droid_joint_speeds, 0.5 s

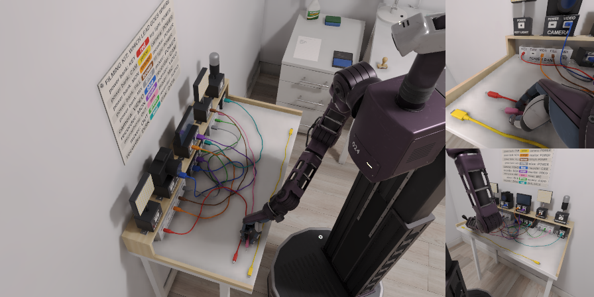R joints -10 17 -34 88 -41 -34 121, 393 -78 793, 41 50 -76, 77 -64 -1, 8, tips 13 25 104, 13 54 106, 6 37 62, -8 34 55, -18 33 50. Torso joints 824. Base. Camera 689 445 2048, -23 -58 -78, -93 37 0

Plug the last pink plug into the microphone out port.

[0.00, -0.01, 0.00, -0.02, -0.01, 0.01, 0.01, 0.90, 0.000, 0.000, 0.000, -0.003, 0.002, -0.002, 0.000, 0.000, 0.000, 0.000, 0.000, 0.000, 0.000, 0.000, 0.000, 0.000, 0.000, 0.000, 0.000]
